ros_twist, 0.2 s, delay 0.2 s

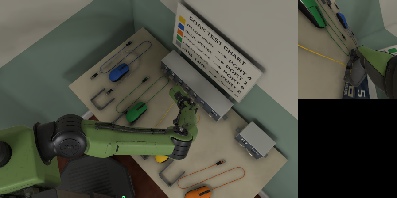R 274 -613 38, 20 -37 -91, 93 37 6, 2, tips 15 35 106, 18 59 107, 6 45 62, -10 44 56. Base. Camera -176 -342 1376, 34 -9 -94, -27 -96 -1

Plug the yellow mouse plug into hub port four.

twist: {linear: {x: 0.005, y: -0.013, z: -0.005}, angular: {x: -0.05, y: -0.01, z: 0.01}}
gripper: {position: 0.000}
thumb: {thumb_x: 0.000, thumb_y: 0.000, thumb_z: 0.000}
index: {index_x: 0.000, index_y: 0.000, index_z: 0.000}
middle: {middle_x: 0.000, middle_y: 0.000, middle_z: 0.000}
ring: {ring_x: 0.000, ring_y: 0.000, ring_z: 0.000}
cmd_vel: {linear: {x: 0.000, y: 0.000}, angular: {z: 0.00}}
